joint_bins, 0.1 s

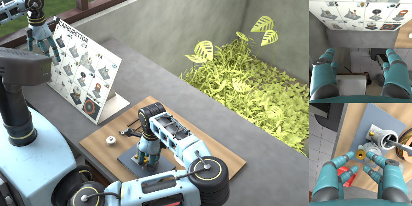R joints 107 43 -109 120 97 -78 50, 390 -124 104, 0 0 -100, 91 42 0, 25, tips 19 -21 130, 19 21 131, -19 13 129, -19 -13 129. L joints 11 106 8 106 -69 104 -72, 371 432 274, 0 0 -100, 0 -100 0, 112, tips 19 66 131, 19 -66 131, -19 -66 131, -19 66 131. Torso joints 644. Base. Camera -143 -593 1054, 55 48 -69, 69 -73 4

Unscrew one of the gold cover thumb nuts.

129 129 128 131 128 128 165 62 128 128 128 128 128 128 128 129 128 128 127 128 128 128 128 128 128 128 128 255 128 128 128 128 128 128 128 128 128 128 128 128 128 128 128 128
